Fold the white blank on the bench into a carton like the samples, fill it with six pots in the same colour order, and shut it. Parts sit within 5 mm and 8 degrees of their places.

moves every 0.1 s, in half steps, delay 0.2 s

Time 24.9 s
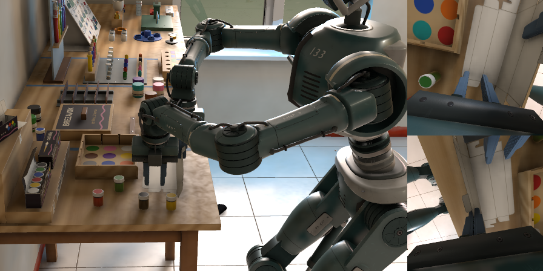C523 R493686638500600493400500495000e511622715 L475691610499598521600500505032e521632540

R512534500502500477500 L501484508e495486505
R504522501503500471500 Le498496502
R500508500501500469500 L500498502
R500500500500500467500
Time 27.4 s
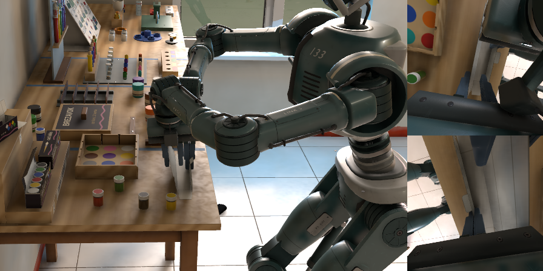C523 R498694639504600493400503493000e511626715 L487681614508597522599491506020e521628539

L507556481513500514497
L502544486512500508500e523520470
L501530496
hold
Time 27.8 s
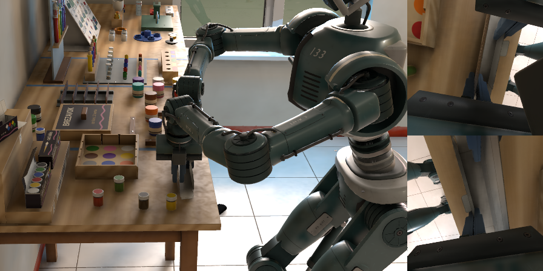C523 R498693639502600493400502493000e511625715 L490691610499596526600500506006e526634531

hold
hold
L498500500500502500494
hold
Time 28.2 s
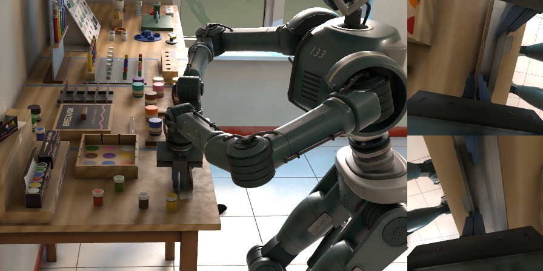C523 R497693639503600493400502493000e511625715 L490694610499596527600500506006e527635530

L500500500500500500500
hold
hold
hold
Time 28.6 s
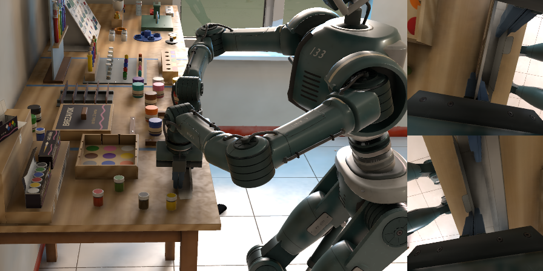C523 R497694639503600493400503493000e511625715 L490694610498596527600500506000e527635530

R500504502502500498514
hold
hold
R502502500500500500500
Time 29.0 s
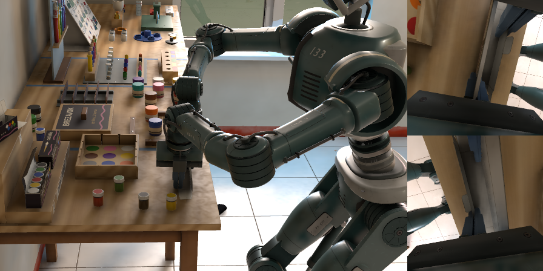C523 R497694639504600493400503493006e511625715 L490694610498596527600500506000e527635530

R499494516500500502500
R496480547505500505500
R494474570507500507500
R497480574509500505500
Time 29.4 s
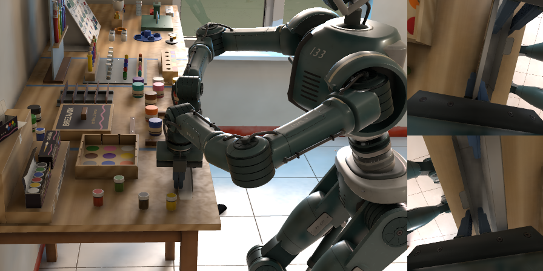C523 R498694640503600494400503493014e511625715 L490694610498596528600500506000e527635530

R498488557509500503500
R499496529
hold
hold
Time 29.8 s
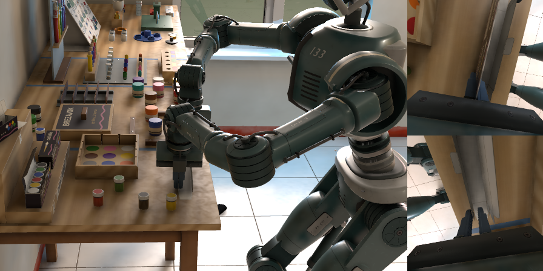C523 R497689654500600500400500493014e516622725 L490694610499596528600500506000e527635530

R498500500
R498500498494478501497e503492506
R497500494482438503500
R496498490486404502500
R494494489505390503500
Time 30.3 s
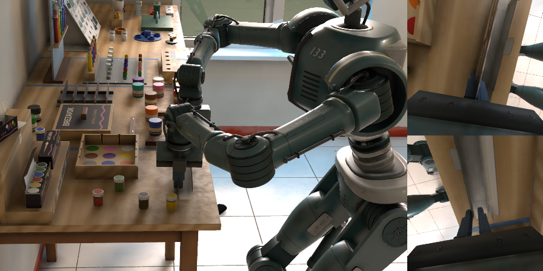C523 R496689654500600499401499488011e517621726 L490694610499596528600500506000e527635530

R493492485515382505500e473484462
R496496487511380506500e478482467
R498498488503380504496e489488484
R502500489500382502500e494494491
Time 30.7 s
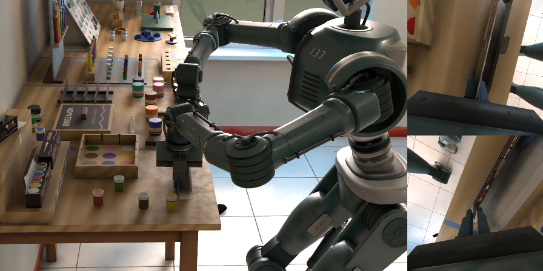C523 R495688652501600498435499424011e515619724 L490694609499596528600500506000e527635530

R503500491500408500500e494494491
R503502495500452500500
R502502498500486500495
hold
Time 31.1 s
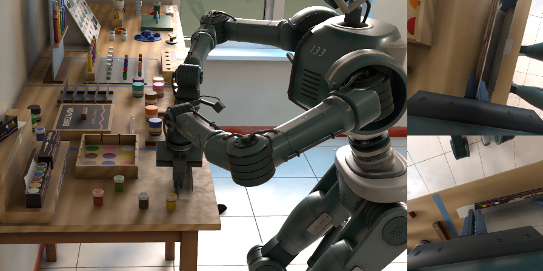C523 R495688650500600500509500400004e513617721 L490694610498596528600500506000e527635530

hold
hold
R498502502500502498500
R498502500501500492500
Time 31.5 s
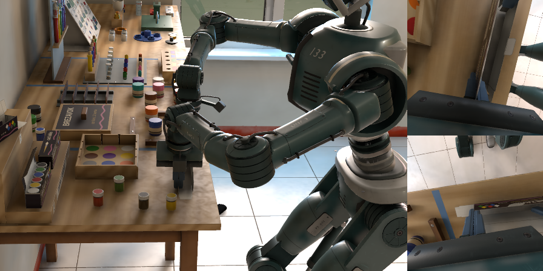C523 R496688650500600500515500401000e513617721 L490694610499596527600500506000e527635530

R498502500500500488500
R498502500500500488500
R498502500501500492500
R498500500499500496500
